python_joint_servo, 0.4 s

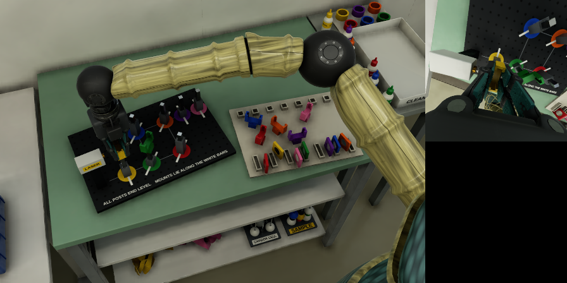R joints 117 -3 71 71 123 81 69, 753 270 947, 0 0 -100, -3 -100 0, 17. Torso joints 461. Camera 82 354 1849, 51 -27 -81, -49 -87 -1
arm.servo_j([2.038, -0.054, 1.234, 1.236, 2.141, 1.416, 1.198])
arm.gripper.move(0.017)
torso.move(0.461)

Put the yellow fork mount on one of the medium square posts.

arm.servo_j([2.032, -0.048, 1.231, 1.251, 2.134, 1.398, 1.205])
arm.gripper.move(0.012)
